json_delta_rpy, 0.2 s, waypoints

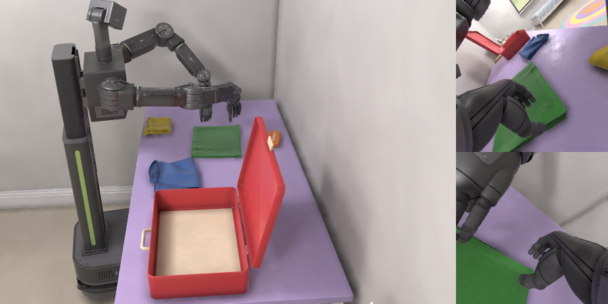R 617 60 65, -2 -4 -100, 36 93 -4, 39, tips 12 14 104, 18 65 105, 4 66 105, -11 65 102, -23 67 92. L 481 94 63, -1 -4 -100, 16 99 -4, 40, tips 13 -13 104, 18 -66 105, 3 -66 105, -10 -66 102, -23 -67 92. Base. Camera 103 -1968 1097, 21 84 -51, 97 -24 0

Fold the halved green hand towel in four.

{"right": {"position": {"x": 0.1, "y": 0.4, "z": -8.0}, "rotation": {"roll": 0.0, "pitch": 0.0, "yaw": 0.4}, "thumb": {"thumb_x": 0.2, "thumb_y": 0.4, "thumb_z": 0.0}, "index": {"index_x": 0.0, "index_y": -0.2, "index_z": 0.0}, "middle": {"middle_x": 0.0, "middle_y": -0.4, "middle_z": 0.0}, "ring": {"ring_x": 0.0, "ring_y": -0.6, "ring_z": 0.0}, "little": {"little_x": 0.1, "little_y": 0.2, "little_z": 0.0}}, "left": {"position": {"x": -0.7, "y": 0.6, "z": -7.7}, "rotation": {"roll": 0.0, "pitch": 0.0, "yaw": -0.1}, "grip": 0.50, "thumb": {"thumb_x": 0.1, "thumb_y": 0.2, "thumb_z": 0.0}, "index": {"index_x": 0.0, "index_y": 0.2, "index_z": 0.0}, "middle": {"middle_x": 0.0, "middle_y": 0.4, "middle_z": 0.0}, "ring": {"ring_x": 0.0, "ring_y": 0.2, "ring_z": 0.0}, "little": {"little_x": 0.0, "little_y": -0.2, "little_z": 0.0}}, "base": {"forward": -0.2, "left": 0.0, "turn_left": 0.0}}
